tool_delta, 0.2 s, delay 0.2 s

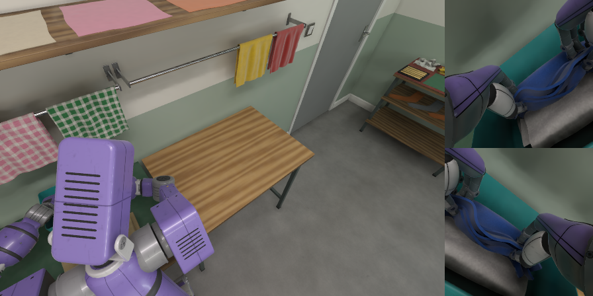R -615 986 551, -8 99 9, -64 -12 76, 2, tips 21 40 123, 22 60 127, 5 55 125, -12 49 122. L -736 986 467, -7 99 10, 54 12 -84, 2, tips 19 -41 124, 19 -60 126, 4 -56 124, -13 -52 122. Base. Camera 1052, 2 75 66, 100 -2 0

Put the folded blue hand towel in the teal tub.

R501493499502500500498t498526487i497478491m500493496r500502500 L501507498498501499498t500474487i501520492m501507497r500499500 B500500500
